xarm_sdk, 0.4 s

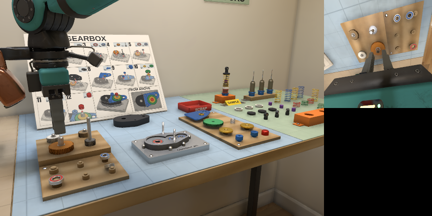R 619 182 875, 0 -1 -100, -94 35 0, 23. Camera 132 411 1044, 64 -73 -26, -75 -66 0
arm.set_servo_cartesian([619.3, 181.7, 874.7, 179.9, -0.4, -110.7])
arm.set_gripper_position(177)

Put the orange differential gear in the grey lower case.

arm.set_servo_cartesian([619.3, 180.4, 866.9, 180.0, -0.3, -110.7])
